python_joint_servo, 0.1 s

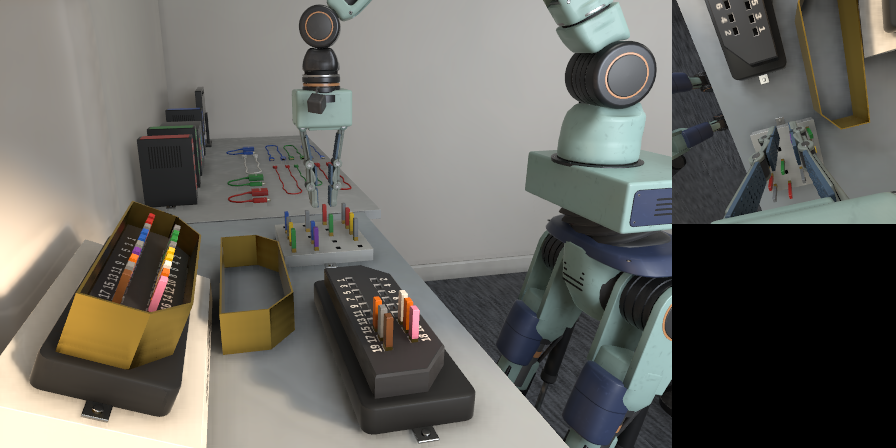R joints 8 30 -4 104 3 46 -103, 506 -92 149, 0 1 -100, 100 -1 0, 20. Torso joints 426. Base. Camera 675 810 394, -20 -93 -31, -98 21 -1
arm.servo_j([0.139, 0.519, -0.071, 1.816, 0.060, 0.808, -1.799])
arm.gripper.move(0.020)
torso.move(0.426)
base.move(0.000, 0.000, 0.000)

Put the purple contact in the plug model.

arm.servo_j([0.215, 0.585, -0.071, 1.776, 0.061, 0.780, -1.875])
